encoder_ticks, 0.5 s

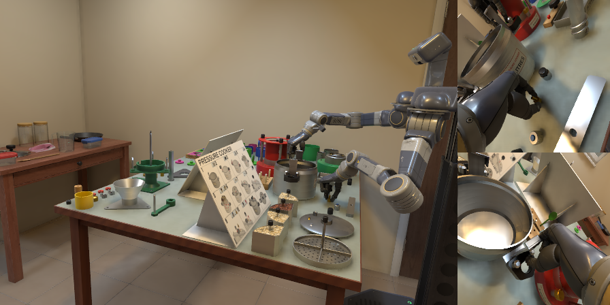R joints 43 81 -88 93 67 -58 23, 555 -115 141, 0 0 -100, 86 51 0, 11, tips 15 28 125, 15 65 126, 7 43 74, -10 40 66, -21 40 59. L joints 65 51 -115 122 25 -58 32, 368 68 25, 3 -3 -100, -79 62 -5, 5, tips 16 -33 123, 16 -60 125, 6 -45 62, -10 -43 56, -22 -42 51. Torso joints 559. Base. Camera 369 1457 493, 32 -92 -21, -94 -33 4
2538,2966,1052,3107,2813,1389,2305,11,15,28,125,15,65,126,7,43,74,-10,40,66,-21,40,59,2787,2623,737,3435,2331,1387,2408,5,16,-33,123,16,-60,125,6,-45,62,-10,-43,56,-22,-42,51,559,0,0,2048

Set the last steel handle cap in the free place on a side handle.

2538,2966,1052,3106,2813,1389,2305,11,15,28,125,15,65,126,6,44,74,-10,40,66,-21,40,59,2800,2615,715,3424,2310,1407,2408,0,16,-40,121,17,-51,122,6,-45,62,-10,-42,56,-22,-42,51,559,0,0,2048
